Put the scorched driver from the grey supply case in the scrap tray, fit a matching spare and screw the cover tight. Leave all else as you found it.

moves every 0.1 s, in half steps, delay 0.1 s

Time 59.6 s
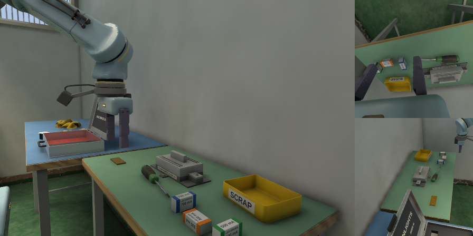C507 R463526378500600500444499583072e390440382

hold
B505500500
B517500500
B529500500
B532500500
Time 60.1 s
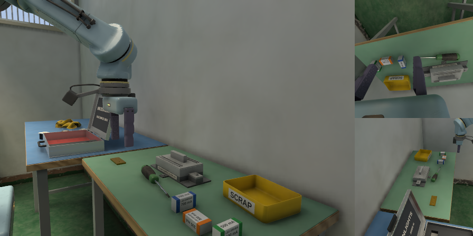C507 R467526380500600501444500583072e393440384

B524500500
hold
hold
hold
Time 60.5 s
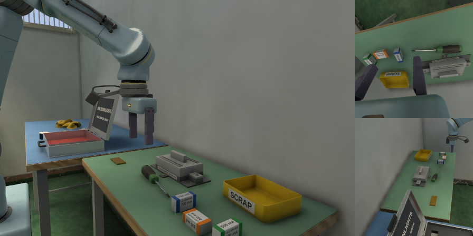C507 R474526385500600500444499583072e401440389

hold
hold
hold
hold
R507512535501530496489
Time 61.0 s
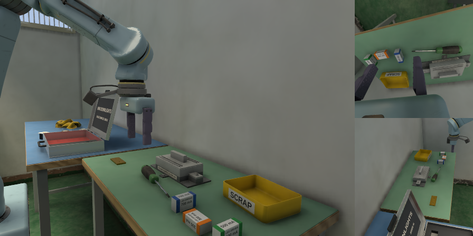C507 R474526385500600500444499583072e401440389

R513524573503560494483
R515528587503570492500
R514528583501572492500
R514528583501572492500
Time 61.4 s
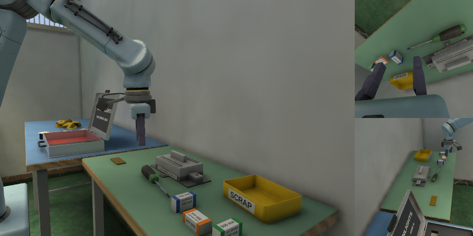C507 R477531399505600501483500599055e403441393

R514528581499570492500
R515526579499568494500
R515526579499568494500
R514528581497572493500
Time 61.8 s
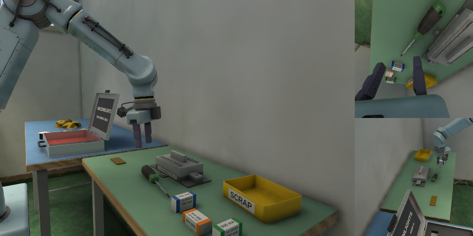C507 R480537417509600496535500594055e406443404

R512530581497572493500
R512534581497574493500
R509540560495568493500
R505550535495556495500
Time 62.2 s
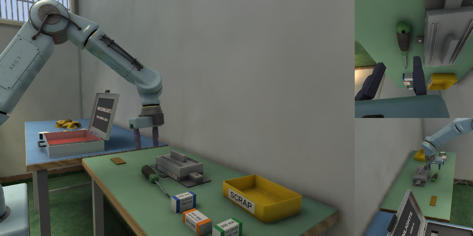C507 R482544434509599488579500561055e410450420

R502538512498534498500
hold
R500500500
hold
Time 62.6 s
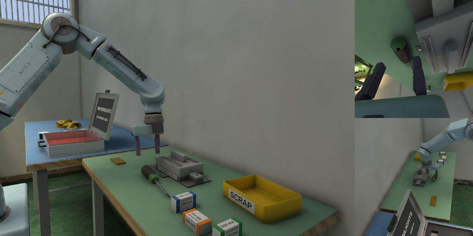C507 R483550437508598484590500543055e413456429

R500502500500500500495
R500518488493500495500
R498542473481498491493
R498554471477498491500
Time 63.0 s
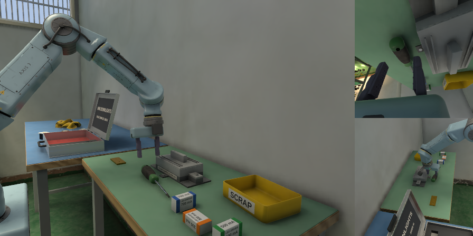C507 R483553435510597480590500544048e413456430

R500550476483498491500
R498542484489498494500
R497534495496500497490
R496524499
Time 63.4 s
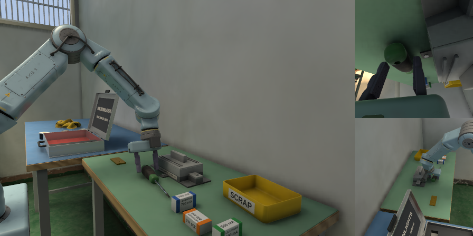C507 R482564431515594469589500545046e413462439

R495508495500500500500
R494500497
R496500499
hold
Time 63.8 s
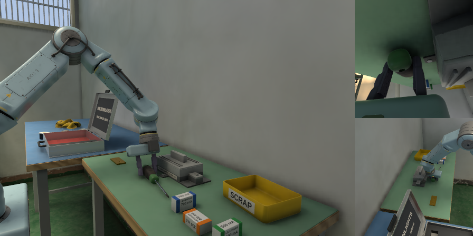C507 R481566431516594469589500545038e414463440

R500500500500500500462
hold
hold
hold
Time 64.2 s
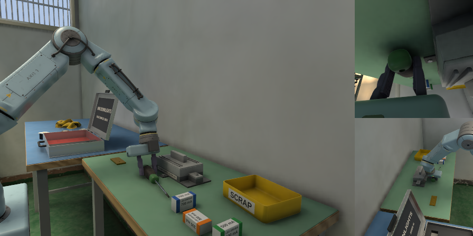C507 R481566431516594469589500545033e414463440

hold
hold
R504458499519502509500
R509414497540506518500
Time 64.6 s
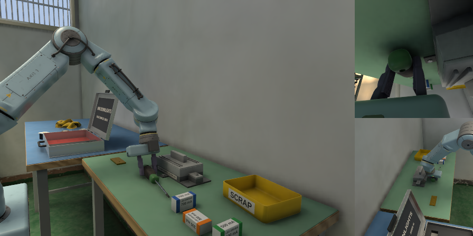C507 R481565431514595471589500545032e414463440

R514400490553510524500e513446387
R515408492557510527500
R521418483559510525500
R524424471562512521500
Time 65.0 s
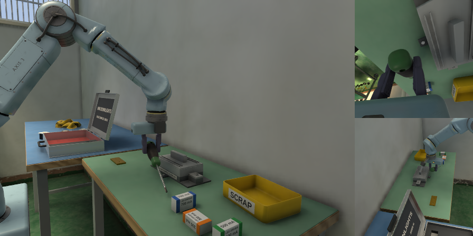C507 R484545429496599509593500538032e417452417

R530432464564516522500
R531438452566518520500
R529448440570520519500
R525460429572522517500
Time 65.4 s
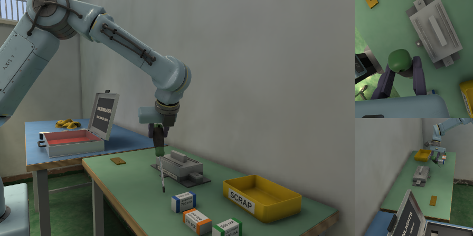C507 R491530420486582555597499525032e424451399

R524472421573522513500
R519482416572524509500
R513494427560522507500
R506508458534512505500
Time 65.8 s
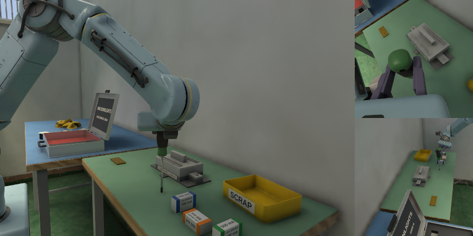C507 R495525403494541591600499507032e433457379

R502516488
R499518504
hold
hold
R499516504
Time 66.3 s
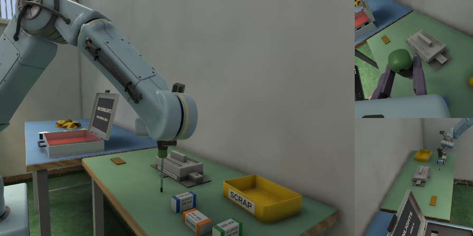C507 R496525399496531595600500504032e436460372

R499512504496500499504
R499510504
R497508504494498499500
R499510504482498499500
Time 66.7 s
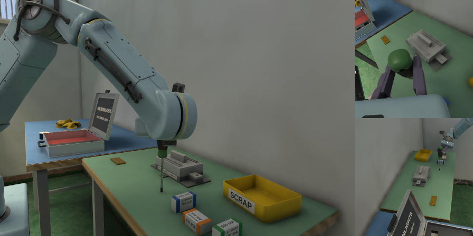C507 R496525400496532595600500504033e436460372

R500512502468500499500
R500512500460500496500
R500512498458500496500
R500512498456500495504
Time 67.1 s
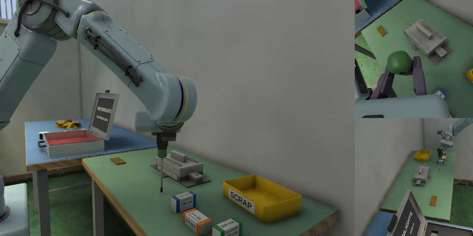C507 R495525400496550587600501504033e433457377

R501512496456498495500
R503512496458500496500
R502512498460500496500
R502510498458500496500
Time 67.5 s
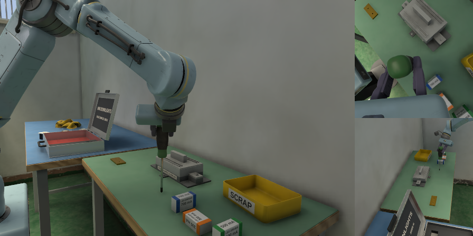C507 R495526399496572569600501504033e428453385

R503510496458500496500
R502510498460500496500
R503510496460500494500
R502508498458500494500
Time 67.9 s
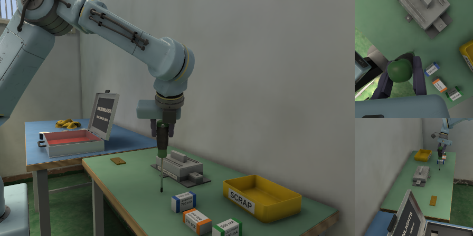C507 R495527399497589546600501504032e424451392

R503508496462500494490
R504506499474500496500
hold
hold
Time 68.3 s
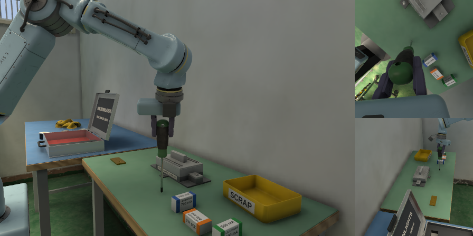C507 R495527399498596528600501504031e421450398

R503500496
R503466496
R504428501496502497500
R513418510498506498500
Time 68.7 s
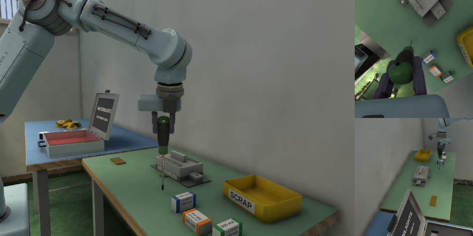C507 R496522398499597526600500504031e420449398

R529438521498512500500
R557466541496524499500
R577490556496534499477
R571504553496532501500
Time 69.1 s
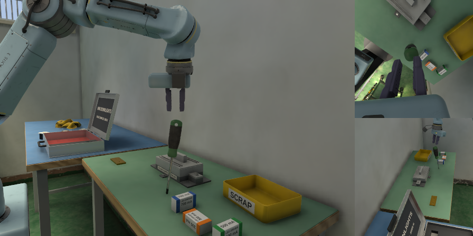C507 R504511405503597524600500490022e421450400

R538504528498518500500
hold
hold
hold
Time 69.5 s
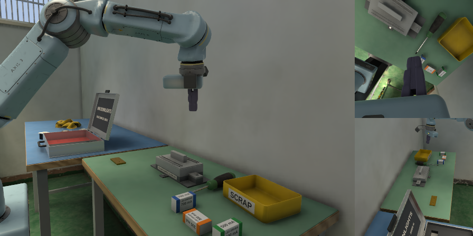C507 R511511410505597522598500479000e428455405

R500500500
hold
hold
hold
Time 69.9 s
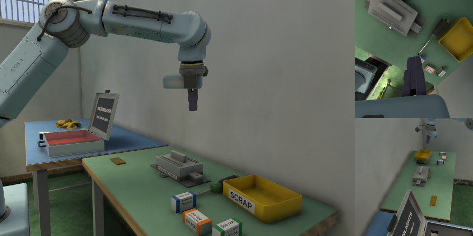C507 R511511410505597522598500479000e428455405

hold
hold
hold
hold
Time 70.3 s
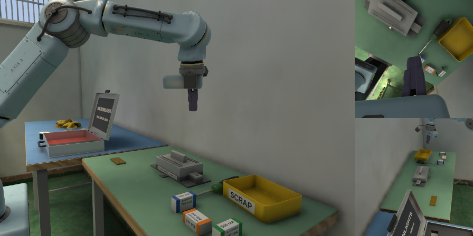C507 R511511410505597522598500479000e428455405

R516536484493526505510
R533574467486554510518
R540590461484562510500
R536584461485562508514
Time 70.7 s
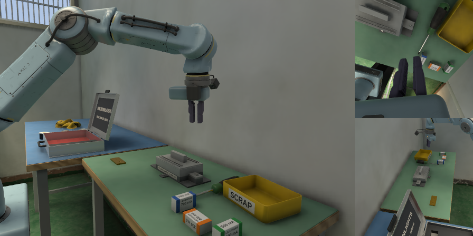C507 R516522405505599514589502454017e432459408

R534582463484560510500
R531584466486556510504
R522578475489542506500
R513568484493528503500
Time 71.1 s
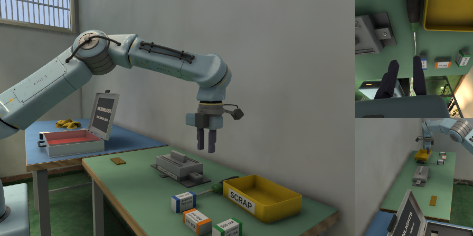C507 R523540397501600502561501421028e444472414

R505562495498518500500
R502558498500512500500
R500534502
R500512500
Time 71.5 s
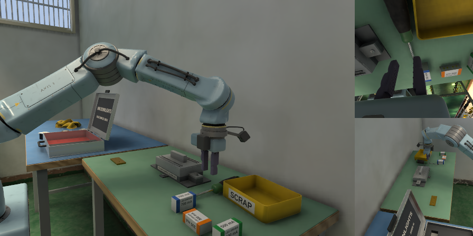C507 R524553396499600500550500414028e449479417

R500498500500500498500
hold
hold
R498522502500498500496
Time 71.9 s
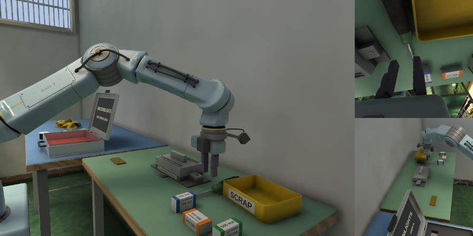C507 R524553396500600500550500414028e449480417

R498542502500498500494
R500550502
R500544502
R498538502
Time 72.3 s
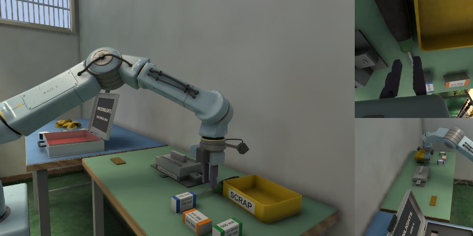C507 R524562396500600500551500414022e450482418

R498528502500498500491
R497516504
R497504506500500500500
R497500506
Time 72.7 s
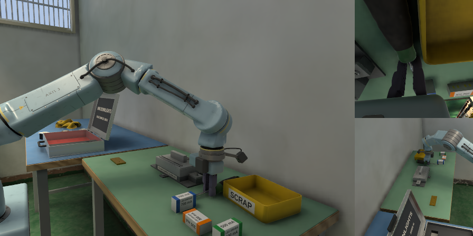C507 R524567397500600500552500414013e452485419

hold
hold
R500500500500500500487
hold
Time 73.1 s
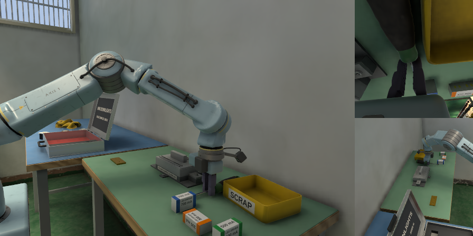C507 R523567397500600500551500414013e451485419

hold
hold
hold
hold
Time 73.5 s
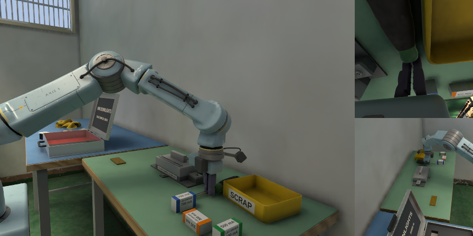C507 R523567398500600500552500414005e451485419

R500498500
R498488502
R495478503
R493464503
R492454501
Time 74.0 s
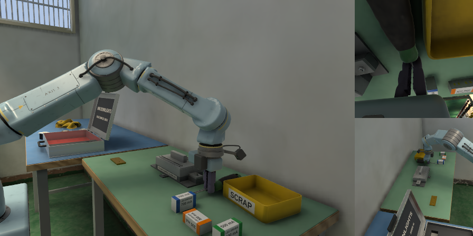C507 R523565398500600500552500414005e450483419

R488446498
R486448498
R492466499
R498488500
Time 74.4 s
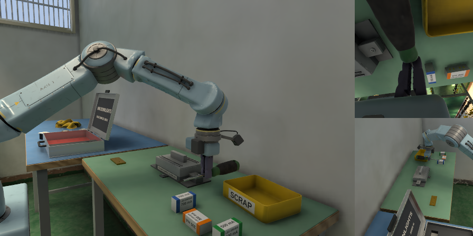C507 R520554398500600500552500414005e446477419

hold
R500500500
R494500499500496500500
R460494496500476500500
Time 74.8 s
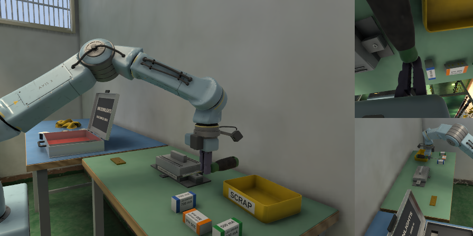C507 R520552398500600500552500414005e445476419

R424488493500452500500
R412488495500442500500
R421494502500438502500
R432500510500436502500
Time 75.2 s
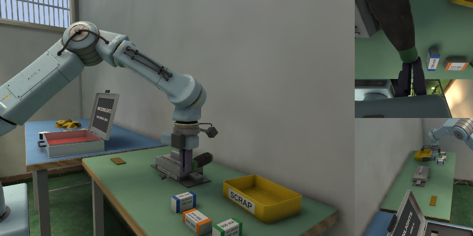C507 R505551397501600500578499438005e436465417

R441502515500434502500
R450506521500432502500
R456510524500434500500
R460516524500434500500
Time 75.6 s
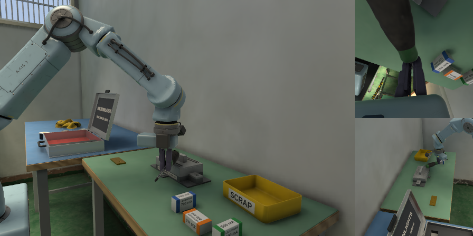C507 R492552400500600500599500485005e426456413

R463520529500434500500
R471528532500436502500
R477536531500440502500
R487544522500458500500
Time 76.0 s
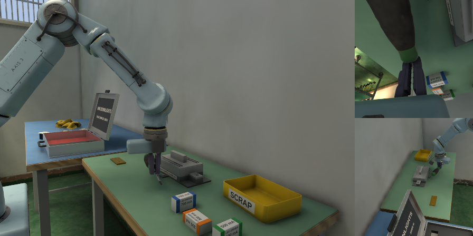C507 R485557407500600500594500534005e423453411

R492546513500476500500
R495538505500490500500
R500526500500498500514
R500514500
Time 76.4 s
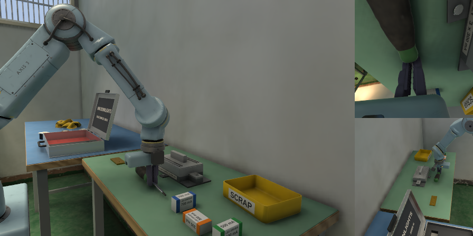C507 R483566409500600500587500549005e426456412

hold
hold
R500494500
R502462500
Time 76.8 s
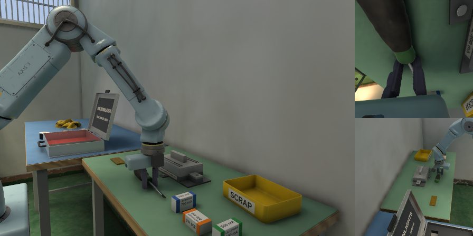C507 R483567409500600500587500549020e427457412

R503428505500500500515
R500422516498500498500
R493438533494500497531
R485466562489500494500
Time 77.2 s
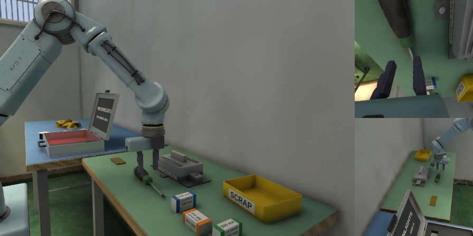C507 R483553412501600499587500549040e420452411

R477490586483500491500
R474500595483500489500
R477500586485500492500
R486500551491500495500
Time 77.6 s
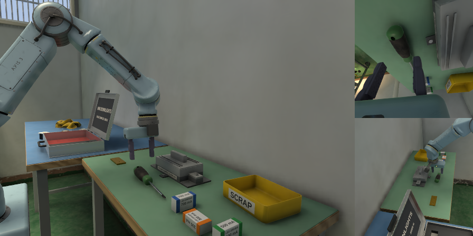C507 R478551430507599488587500549054e412451422

R495502519
hold
hold
R501514490483500491497
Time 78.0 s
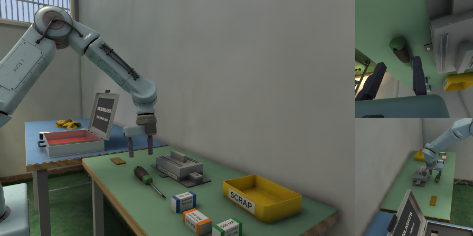C507 R477551434509598485587500549054e409452426

R501530478468498483496
R499536480463496478500
R502534476463498478500
R501532482466498481500
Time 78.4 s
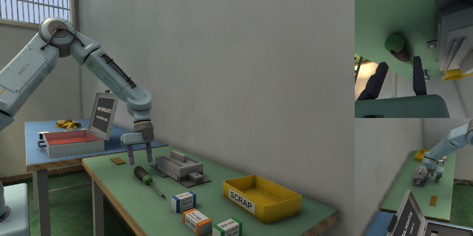C507 R477557430521591464587500550050e406457437

R500532486474498486500
R497532491487500492500
R499530496496500497488
R496518497
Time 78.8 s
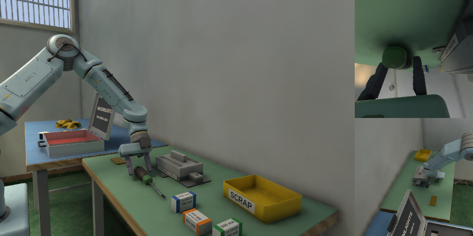C507 R477564427529582451586500551050e403466451

R492506497500500500460
R494500499500500500461
R498500500
hold
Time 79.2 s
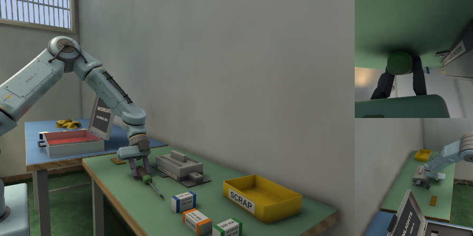C507 R476566427529582450586500551032e403467452

hold
hold
R504458499519504511500
R509416497538506520500
R514400488549508525500e520418367
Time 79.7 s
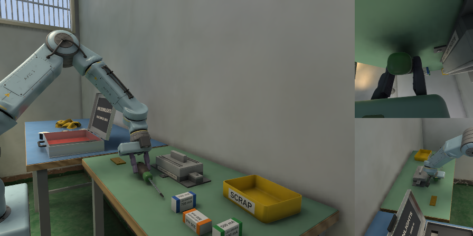C507 R477560427524587458587500549032e404463447

R515408492554510528500e522442380
R520418485556510529500
R526426476557512527500
R529436470557514525500
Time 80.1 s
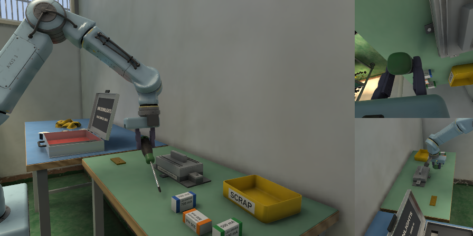C507 R481541424503600495591500542032e408449420

R530444460559516523500
R532450450562518521500
R531460442564520520500
R526468433564520518500
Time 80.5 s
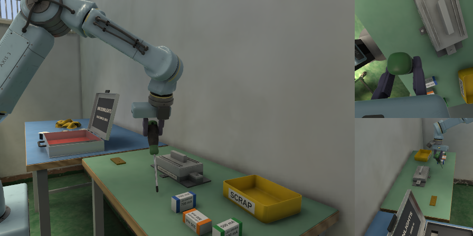C507 R487529415489591539595499530032e418448403

R523478425568522516500
R520488418571524515500
R515502438551518510500
R506514473522508503500
